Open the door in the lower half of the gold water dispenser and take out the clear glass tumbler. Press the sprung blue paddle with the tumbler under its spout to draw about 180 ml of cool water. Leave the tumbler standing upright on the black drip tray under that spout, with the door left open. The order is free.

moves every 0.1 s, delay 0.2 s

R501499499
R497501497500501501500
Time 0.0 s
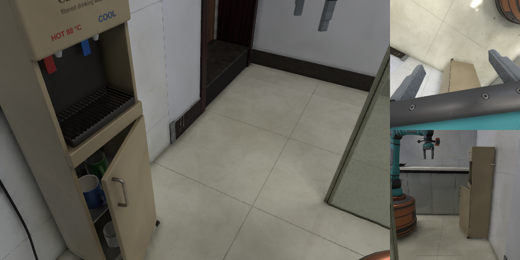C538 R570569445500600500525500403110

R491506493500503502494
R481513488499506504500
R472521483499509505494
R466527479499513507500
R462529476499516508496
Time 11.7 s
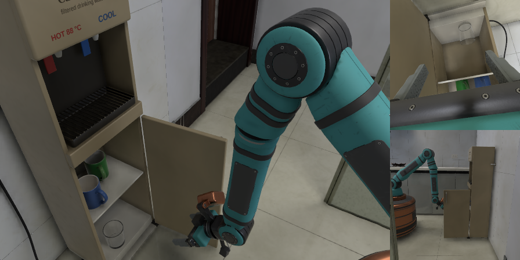C538 R483728395433563539450500413100

R448542512504501508503
R448542512504501507500
R448542512504502507503
R448541513504502507500
R447541513504501507500
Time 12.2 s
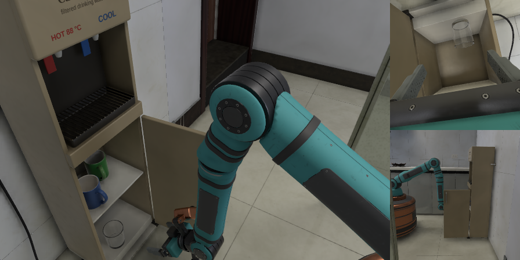C538 R463745400429555543448500415106

R447536516505501507500
R448530519504501507500
R457520520504501506500
R467511518
R480503512
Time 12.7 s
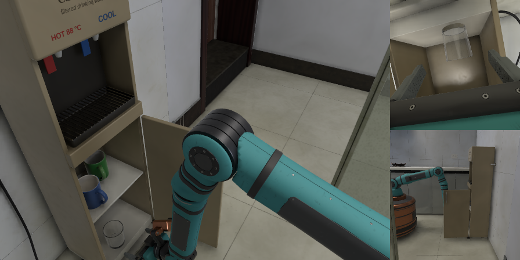C538 R438765407425545549446500416109

hold
hold
R500498501500500501500
R500498501
hold
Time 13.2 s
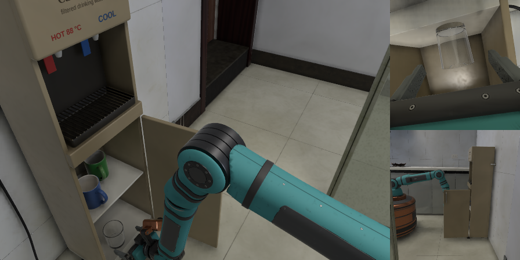C538 R429768411424541550445500416109

R497498502502500502500
R493497505503500505500
R485498510506500509500
R478497515508500512496
R471497519509500513500
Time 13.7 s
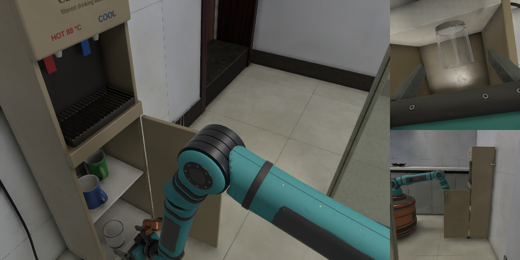C538 R428768412423539550445500416109

R468498521507500512493
R470498519505500509500
R476499516503500506500
R485499510502500503500
hold
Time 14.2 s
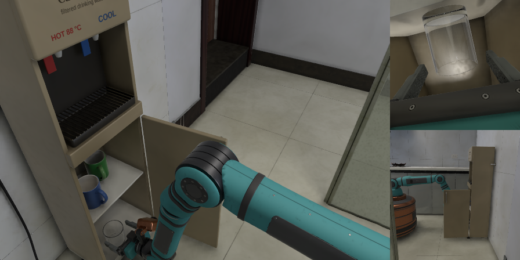C538 R418768419418522553445500416102

hold
R500498500500500500460
R500498500500500500460
R500498500500500500460
R500498500500500500490
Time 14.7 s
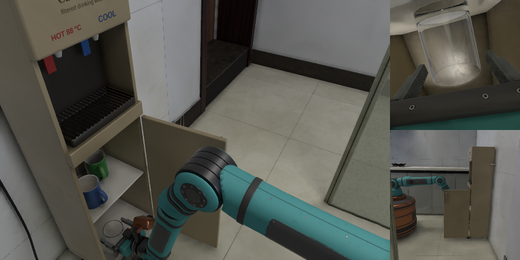C538 R412768423417517554445500416102

R501498499500500500490
R501494499500500500490
R503489498
R503485498
R503484498
R502488499
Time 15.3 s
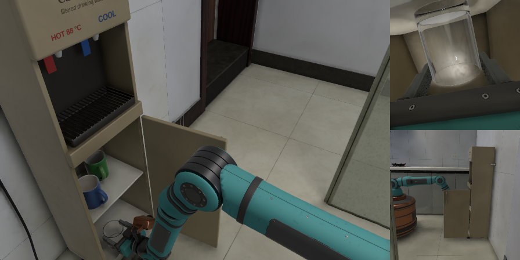C538 R413768422418518554445500416078

hold
R500496500
R500497500
hold
hold
hold
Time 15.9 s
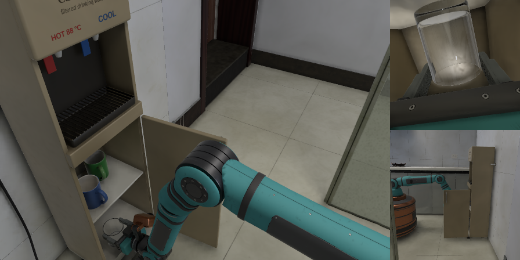C538 R414764422418518554445500416078

R500497500
R501495500
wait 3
R509496494
R519493487
R534489478
